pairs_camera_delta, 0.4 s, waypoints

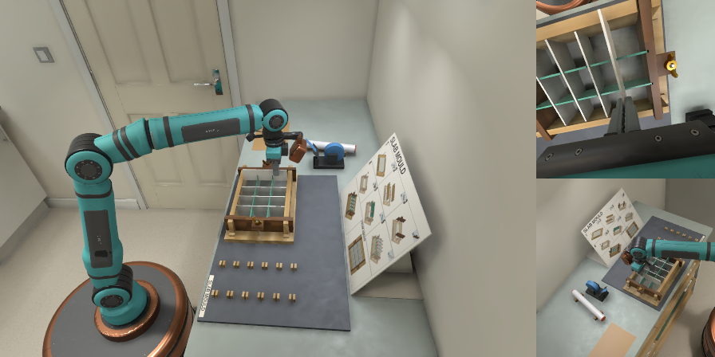R 29 -25 1185, 7 77 63, 11 -64 76, 2. Camera 845, -7 -77 -63

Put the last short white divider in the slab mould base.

position x=+2 y=+24 z=+20 grip=-2
